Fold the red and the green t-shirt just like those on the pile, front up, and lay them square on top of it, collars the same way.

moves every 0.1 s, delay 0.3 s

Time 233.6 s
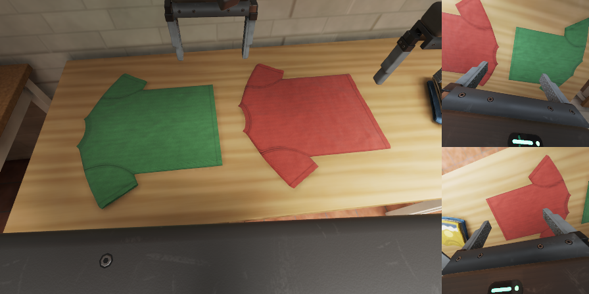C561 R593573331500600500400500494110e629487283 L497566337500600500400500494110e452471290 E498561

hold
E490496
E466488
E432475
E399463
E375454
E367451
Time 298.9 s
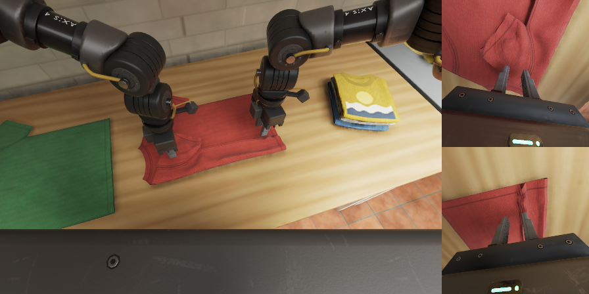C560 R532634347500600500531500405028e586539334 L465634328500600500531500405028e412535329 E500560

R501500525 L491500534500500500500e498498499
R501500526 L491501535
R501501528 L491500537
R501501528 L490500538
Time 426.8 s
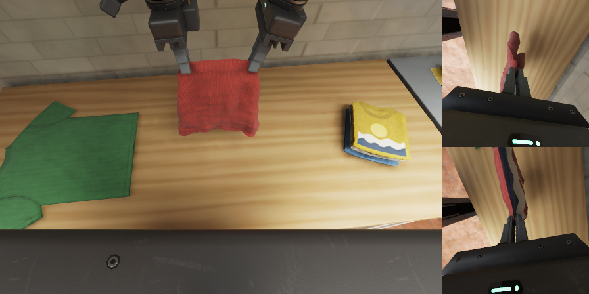C560 R517574342474597499496500600005e593498318 L483575341509600500497500600006e420496316 E500560

hold
hold
hold
hold
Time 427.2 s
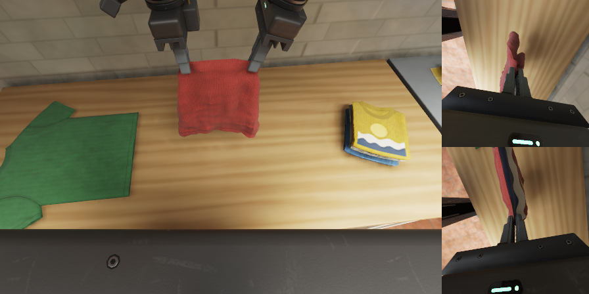C560 R517574342474597499496500600005e593498318 L483575341509600500497500600006e420496316 E500560

hold
hold
R500500499500501500500 L500500500500501500500
R499500498500502500500 L499500500500502500500
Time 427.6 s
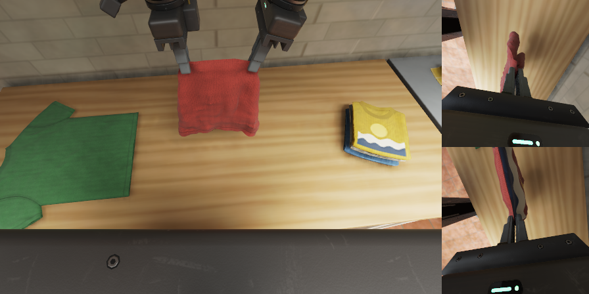C560 R517574342474597499496500600005e593498318 L483575341509600500497500600006e420496316 E500560

R498500496500504500500 L498500501500504500500
R496500494500506500500 L496500502500506500500
R495500492500509500500 L495500503500508500500
R493500491499511500500 L495500504499510500500
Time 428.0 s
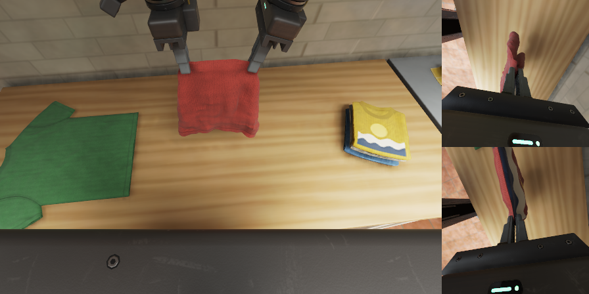C560 R517574341474597500499500600005e593498318 L482575342509600500500500600006e420496316 E500560

R491500489499513500500 L494499504499513500500
R490500487499514500500 L493500505499515500500
R488500485499516500500 L492501505500517500500
R486501485499518501500 L493501505499518500500
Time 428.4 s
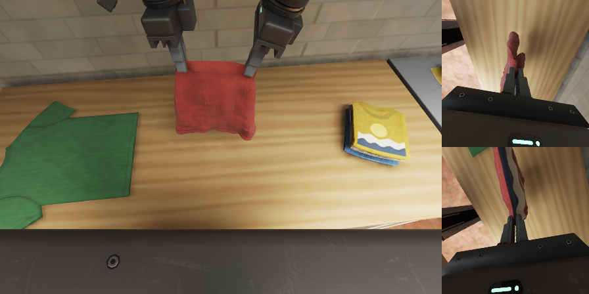C560 R514574338475597503514501599005e592498318 L480575343509600497514501599006e419496316 E500560

R484501485499519501500 L493501505499518501500
R484502485499518501500 L493502505499518501500
R484502486498517501500 L493502505499518501500
R484502487498517501500 L493502504498517501500
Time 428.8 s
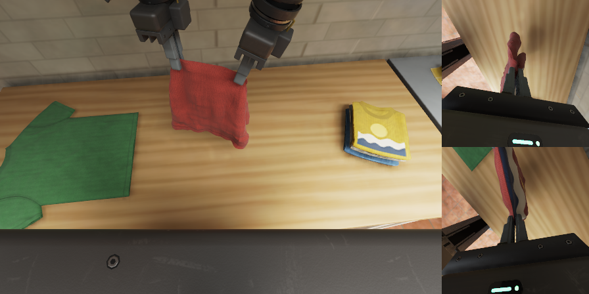C560 R509575332475597508537502593005e587497319 L477576345508600494537503593006e420496316 E500560

R483502488498517501500 L494502504498517501500e509495498
R482503488499517501500 L494503503499516502500
R482503489499516501500e477495500 L494503503499516502500
R482503489498515502500e478495499 L495503502499515502500
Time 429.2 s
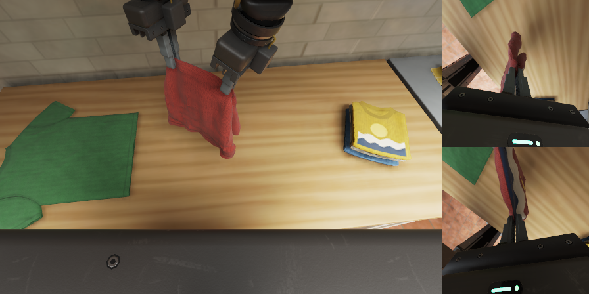C560 R502576327476597511558505581005e580496319 L475577347505599490559505581006e422495316 E500560

R482503491498514502500 L495503502498514502500
R482504491498514502500 L494504502498514502500
R482504492499513502500 L494504502498513502500
R482504492499513503500 L494504501499513502500
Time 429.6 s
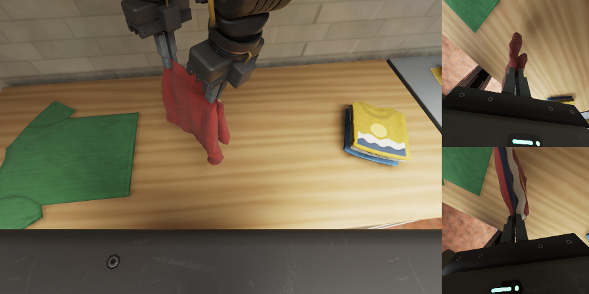C560 R495577322477596514574508567005e571494319 L473578348500599488574508567005e426493316 E500560

R482504493499512503500 L494504500499512502500
R482504493498512503500 L494504500499512502500
R482505494498511502500 L494504500499511503500
R482505495499510502500 L493505500499510503500
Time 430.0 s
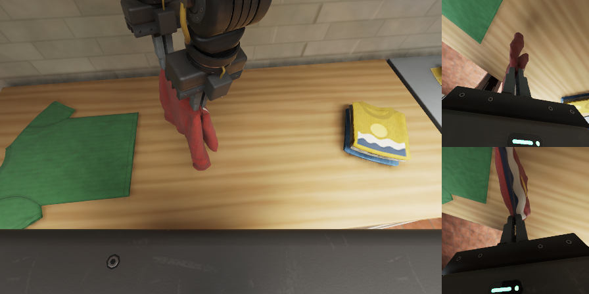C560 R488579319477596516584512553005e562495319 L470580348495599486584512552005e429493316 E500560

R482505495499509503500 L492505500499509503500
R482505496499509503500 L492505500499509503500
R483506496499509503500 L492506499499509503500
R484506496499508503500 L492507499499508503500
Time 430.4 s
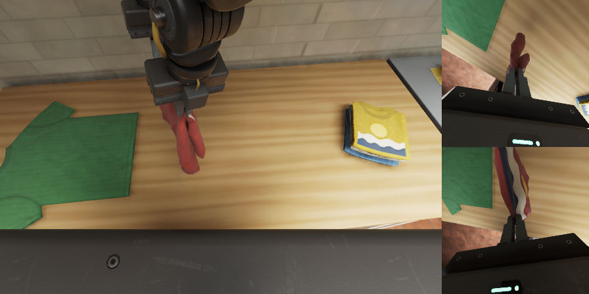C560 R481581317476595518590515540005e554496319 L467582348489598486590516540005e431493316 E500560

R484507497499507504500 L491508499499507503500
R483509497499507504500 L491509499499507504500
R483512498499507504500 L491511499499507504500
R483513497499507504500 L491513499499507505500
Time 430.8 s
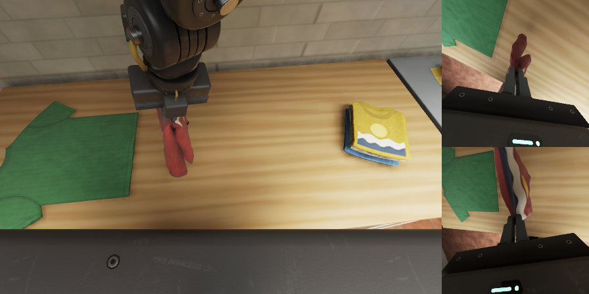C560 R474583315474595519593520529005e548499320 L464585348484598486594520529005e433493316 E500560

R484513498499506505500 L491514499499506505500
R485514497499505505500 L490514499499505505500
R486514498500504505500 L490513500499505504500
R487514498500504504500 L491513499499504504500
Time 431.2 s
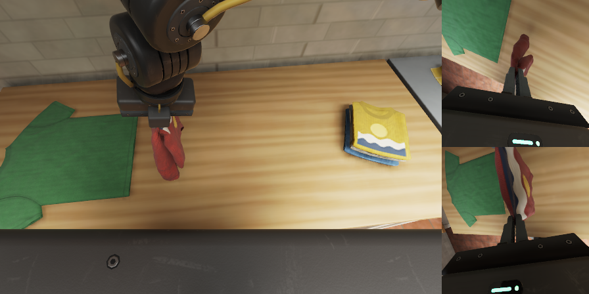C560 R467588314470593520595526520005e542503321 L460590348476596486594526520005e436495317 E500560

R489511499500503504500 L492511499500503504500
R490509499499503503500 L493510499500503503500e506503502
R493507499499502503500 L495507500500502502500
R495506499 L497506500500501502500
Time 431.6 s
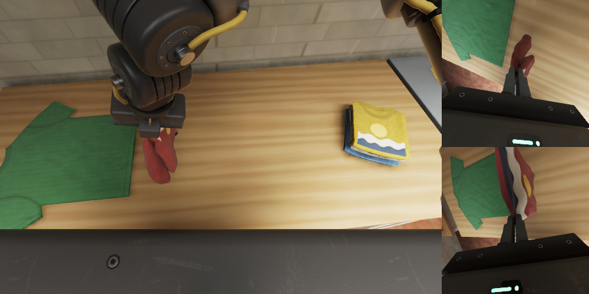C560 R462594314466592521594531515005e538509322 L457595347470595486594532515005e437498319 E500560

R497504499500501502500 L497504499
R497502500 L498502499500501501500
hold
L500500500
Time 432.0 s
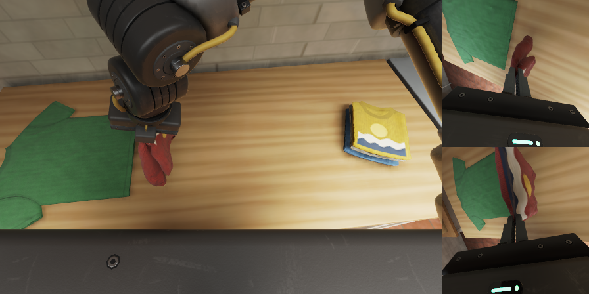C560 R459596313464591521593534513005e536511323 L455598347468594487593534513005e438498320 E500560

hold
hold
hold
hold
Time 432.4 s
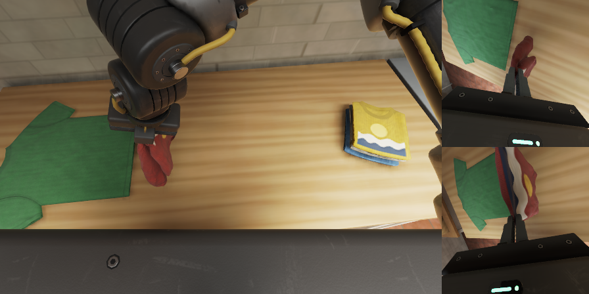C560 R459597313463591521593535513005e536512323 L455598347467594487593534512005e438498320 E500560

hold
R501501500e500497499 L501501499
R502502500 L502502500
R504504500 L504503500
R506506500500500500500 L506505501
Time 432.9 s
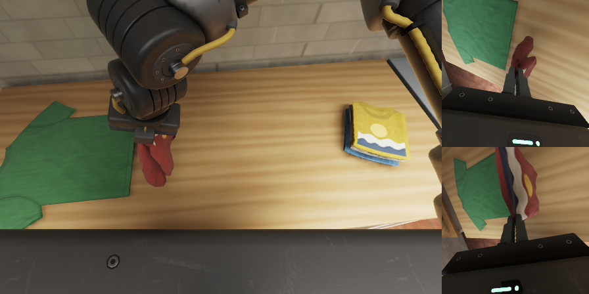C560 R459597313463591521593535513005e536511323 L455598347467594487593534512005e438499320 E500560

R508508501 L508508501
R510509501500500499500 L510510501
R513512501 L513512501500500499500
R514514501500500499500 L515514501
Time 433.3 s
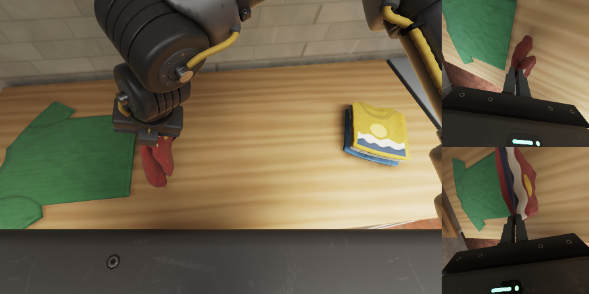C560 R461599314464591521593534513005e537512324 L456600348467594487593534512005e440500321 E500560

R516516502500500499500 L516515502500500499500
R517516502 L517516502500500498500
R517517502500500499500 L517517502
R517517501500500498500 L517517502501500498500
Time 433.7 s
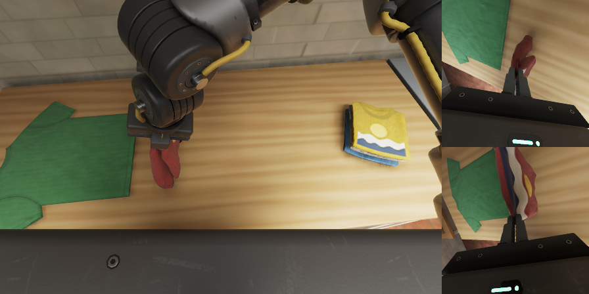C560 R466604314465591521593533513005e540516326 L462605348468594487593533513005e444505323 E500560

R517517501500500497500 L517517501501500498500e506520508
R517516501 L517516501e505522508
R517517502501501498500 L517517501500500498500e508519506
R518517502501501497500 L518517502500501497500e510515504
